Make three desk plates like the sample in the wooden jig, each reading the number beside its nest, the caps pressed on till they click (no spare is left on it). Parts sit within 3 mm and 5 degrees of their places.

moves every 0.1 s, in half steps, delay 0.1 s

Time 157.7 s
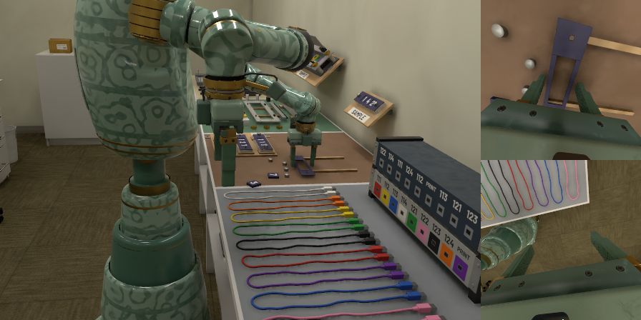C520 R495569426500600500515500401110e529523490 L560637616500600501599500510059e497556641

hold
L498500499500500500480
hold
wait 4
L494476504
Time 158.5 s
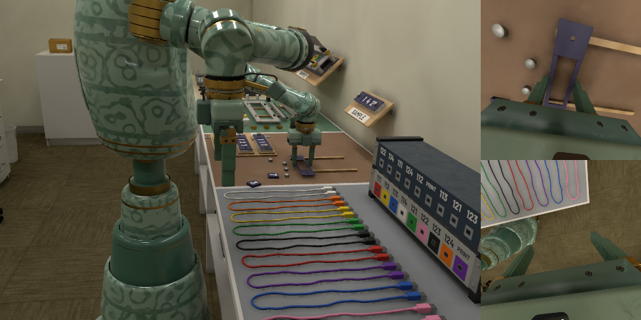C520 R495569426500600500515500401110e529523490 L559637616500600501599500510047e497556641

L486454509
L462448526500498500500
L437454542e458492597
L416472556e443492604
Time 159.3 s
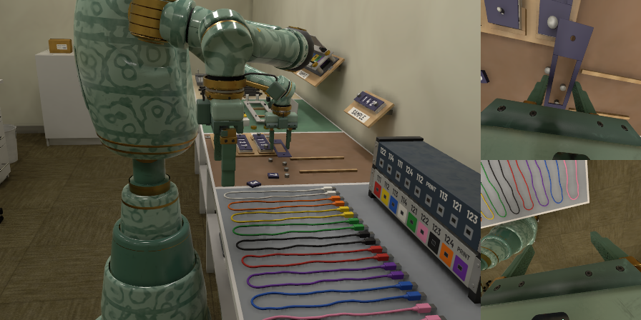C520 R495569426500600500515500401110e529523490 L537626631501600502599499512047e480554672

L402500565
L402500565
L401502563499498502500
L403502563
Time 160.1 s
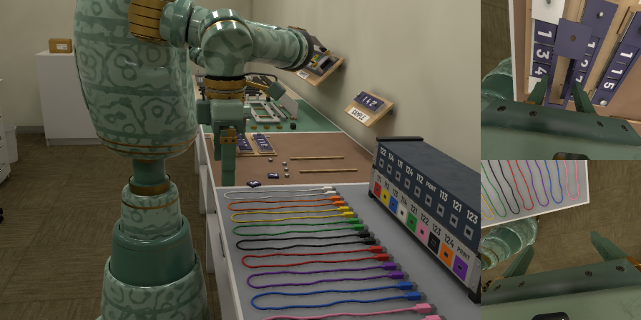C520 R495569426500600500515500401110e529523490 L497627658500600501599500514047e445539697

L454510530
L476506517
hold
hold
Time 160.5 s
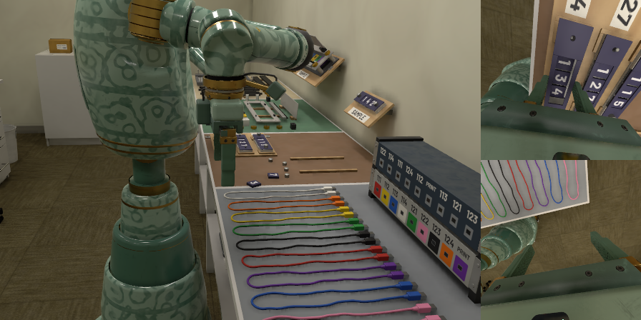C520 R495569426500600500515500401110e529523490 L487628665500600501599500514047e438533700

hold
hold
L500502500
L501506498
L501510498
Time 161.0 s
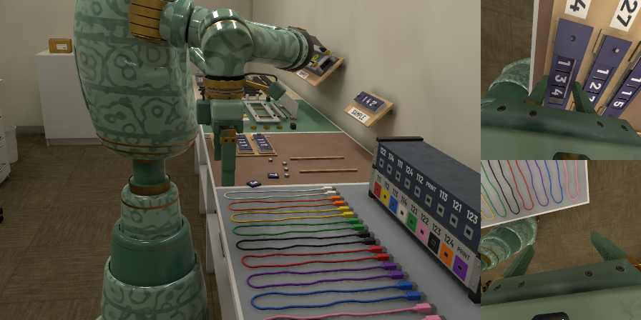C520 R495569426500600500515500401110e529523490 L487629665500600501599500514047e438533700

L500512500
L500512500
L500510500
L498510499
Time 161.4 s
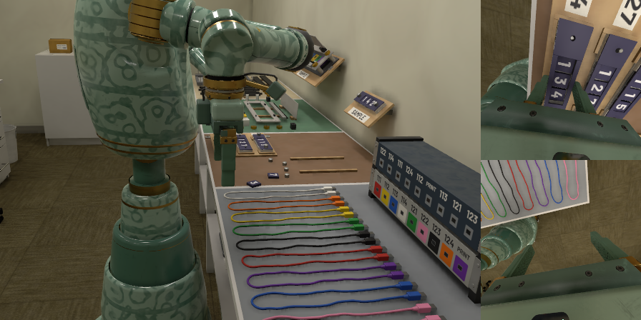C520 R495569426500600500515500401110e529523490 L487631665500600501599500514047e439534699

L500512500
L500512500
hold
L500502500
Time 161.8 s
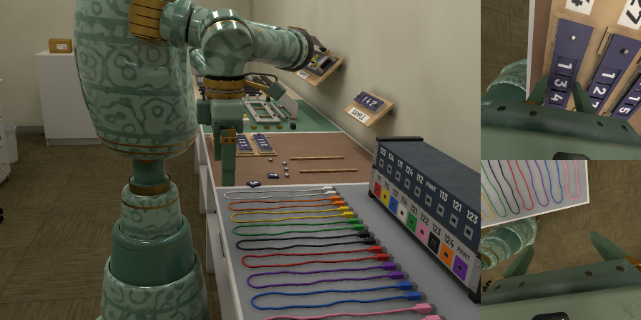C520 R495569426500600500515500401110e529523490 L487634665500600501599500514047e439536699

hold
hold
L500500500500500500510
L500500500500500500508
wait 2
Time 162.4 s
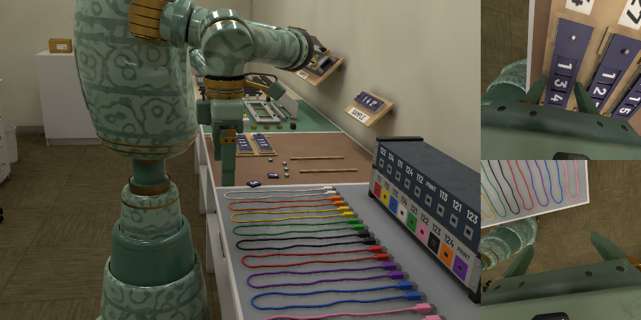C520 R495569426500600500515500401110e529523490 L487634665500600501599500514055e439536699

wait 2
L506478496
L515458489500500500472
L537458471
L558470454
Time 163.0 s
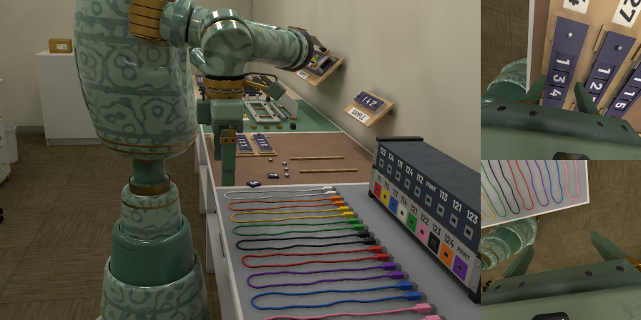C520 R495569426500600500515500401110e529523490 L489629664500600501599500514045e440535699

L576484441
L586492437
L587498435
L587498435
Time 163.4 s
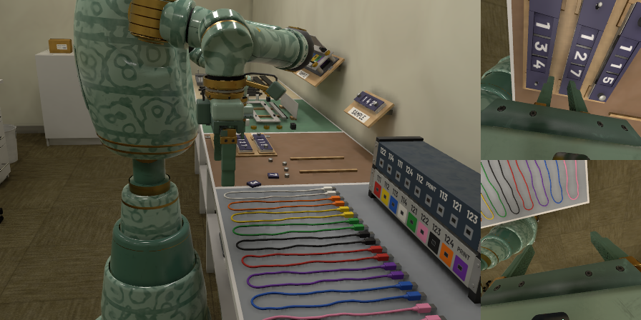C520 R495569426500600500515500401110e529523490 L504625653500600501599500514027e451543694

L587500435
L588500433
L587500435
L585502434
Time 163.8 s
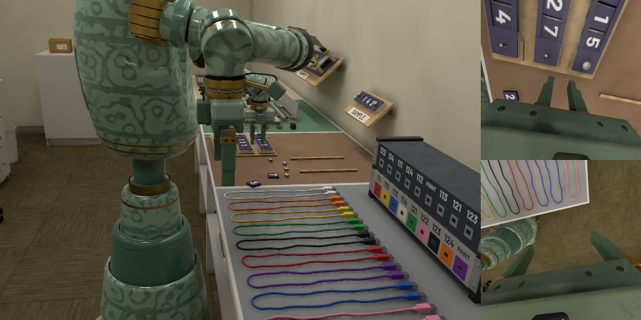C520 R495569426500600500515500401110e529523490 L522626638499600501599500514027e468552682

L579508438
L572514446
L554518459
L539516472
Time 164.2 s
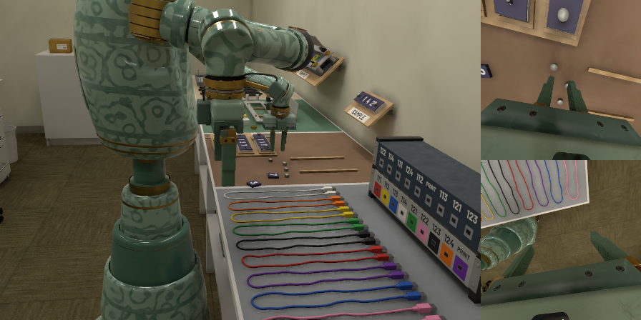C520 R495569426500600500515500401110e529523490 L540627625499600501599501514027e483556666

L518510488
L506504496
hold
hold
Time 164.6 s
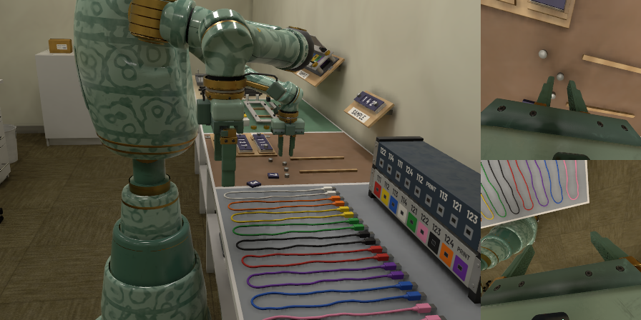C520 R495569426500600500515500401110e529523490 L545630621500600501599500514027e487557660

hold
L500514500
L500530500
L498536499
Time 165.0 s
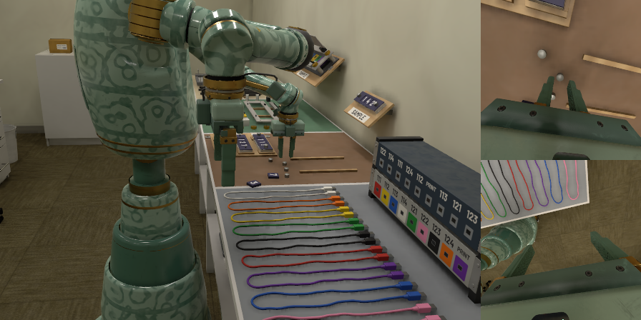C520 R495569426500600500515500401110e529523490 L545632621500600501599500514027e487557660

L498530499
L500520500
L500512500
hold
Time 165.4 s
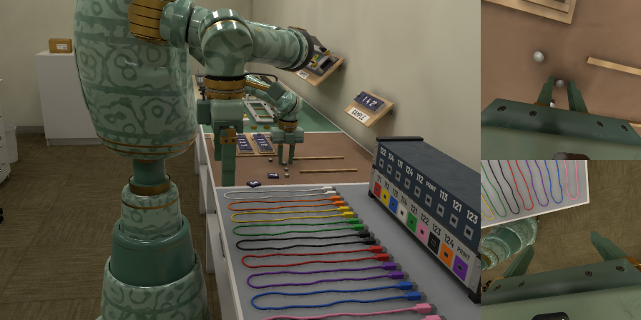C520 R495569426500600500515500401110e529523490 L545638621500600501599500514027e487560657

hold
hold
L497500501500500500481
hold
hold
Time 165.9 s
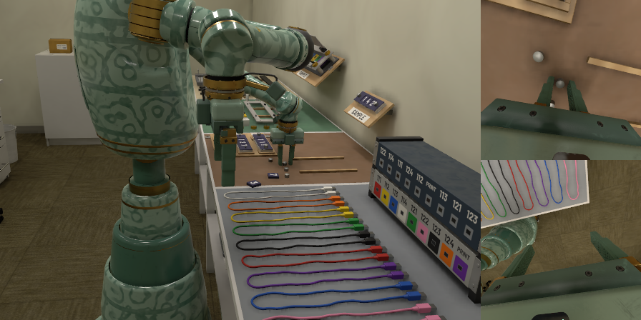C520 R495569426500600500515500401110e529523490 L545638621500600501599500514026e487560657

hold
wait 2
L499478504
L494454510
L483442528
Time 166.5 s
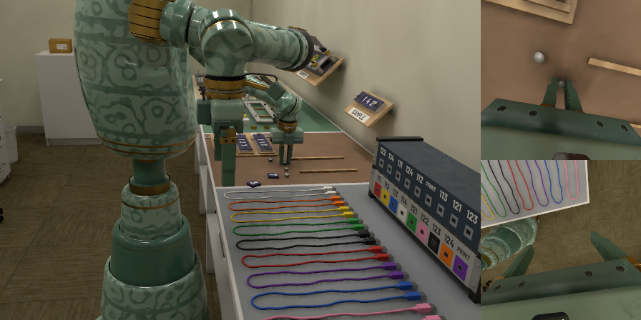C520 R495570426500600500515500401110e529523490 L545637621500600501599500514015e486559658

L469444548
L457460567
L448480581
L443494587
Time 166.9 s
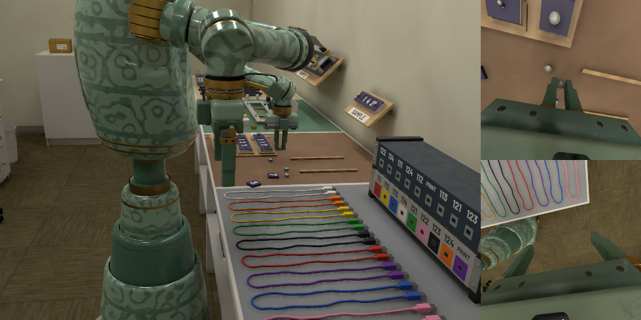C520 R495569426500600500515500401110e529523490 L539626630501600501599499514015e481555670

L442498589
L445498588
L445500588
L445500588
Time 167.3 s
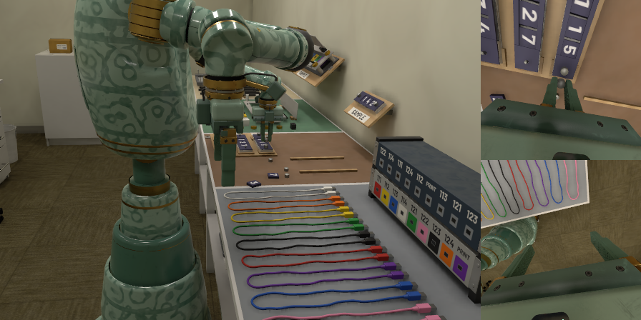C520 R495569426500600500515500401110e529523490 L527625649500600501599500514015e467550684

L445500588
L445502588
L445502588
L449504583
